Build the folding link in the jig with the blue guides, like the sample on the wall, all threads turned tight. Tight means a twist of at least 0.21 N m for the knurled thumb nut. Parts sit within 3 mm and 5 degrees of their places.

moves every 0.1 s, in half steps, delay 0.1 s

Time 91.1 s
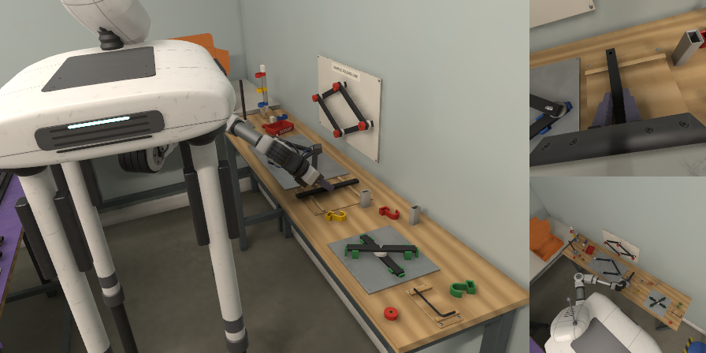C528 R538675556568570524533500406019e434617606

R495472512
R489450526500496500500
R483434542500490500500e469454509
R476438562500482500500e457456513
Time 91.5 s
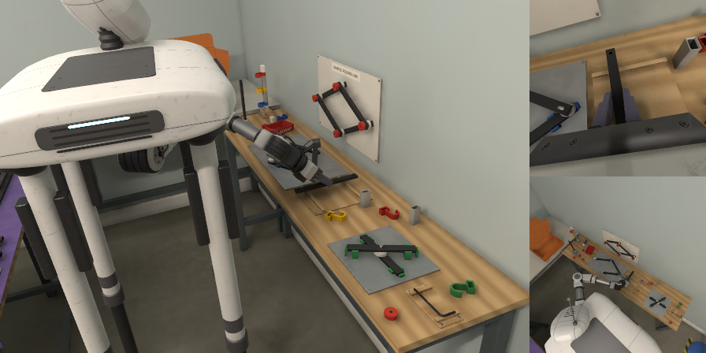C528 R536668560567570525535500406019e430611607

R467458580500472500500e453474513
R463480591500466500500e457484509
R463494593500464500500
R463498593500464500500
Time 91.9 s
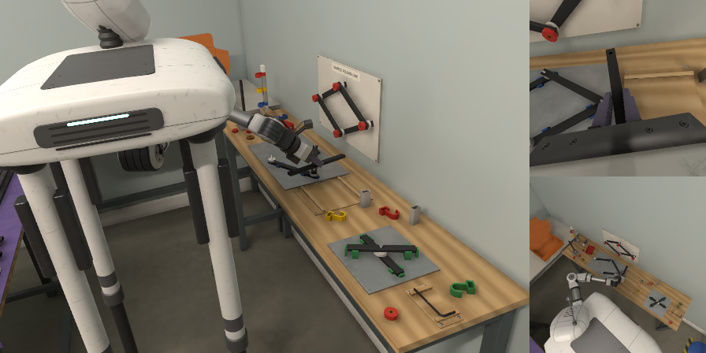C528 R529660578561570538554500416019e420607610

R460500593500462500500
R460500593500462500500
R462500592500464500500e471492504
R462500592500464500500
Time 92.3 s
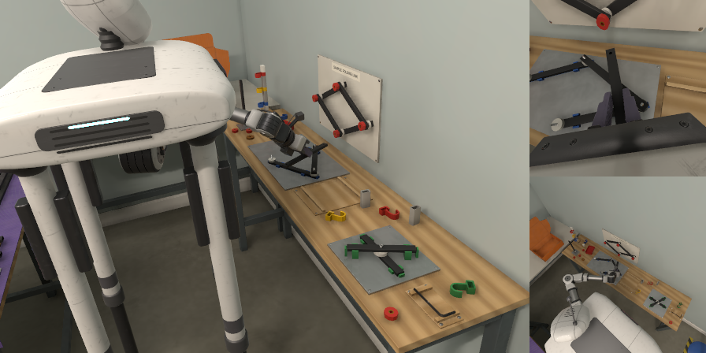C528 R521660598548570553574499433019e413607611

R461500590500464500500
R459500591500462500500
R459500591501464502500
R459500591501464502500
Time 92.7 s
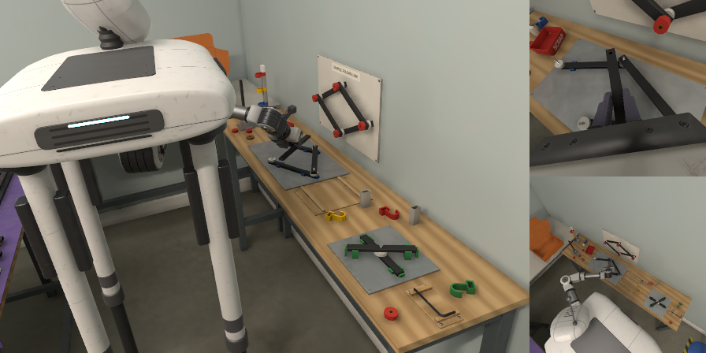C528 R512660617532570564590499456019e408607611

R460500588500464500500
R463504582500466500500
R468512573500474500500
R473518557500482500500
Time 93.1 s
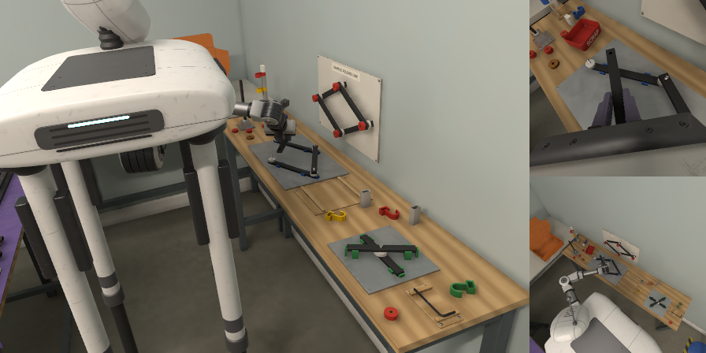C528 R504661636515570570598500479019e406609612

R482520539502490499500
R490516521502494499500
R497508508500498500500
hold
